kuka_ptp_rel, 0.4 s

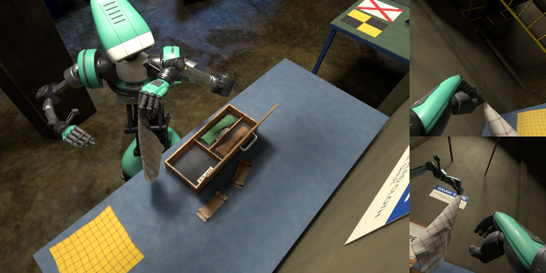R joints 8 60 1 126 157 -19 -75, 480 -149 1134, 49 81 -33, 32 18 93, 30, tips 15 24 124, 21 69 125, 4 70 125, -13 70 122, -28 72 109. L joints 102 52 -47 110 68 -61 33, 530 104 1353, 61 -36 -71, -61 35 -71, 0, tips 14 -52 122, 23 -49 125, 6 -53 126, -13 -47 122, -27 -49 110. Torso joints 237. Base. Camera 1130 254 2069, -56 7 -82, 9 100 2

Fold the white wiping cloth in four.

R: PTP_REL {A1 0.30, A2 -3.62, A3 1.31, A4 0.03, A5 -10.20, A6 -1.52, A7 8.68}
R: GRIP(30.7)
L: PTP_REL {A1 0.10, A2 -0.07, A3 0.02, A4 -0.08, A5 0.03, A6 -0.07, A7 -0.03}
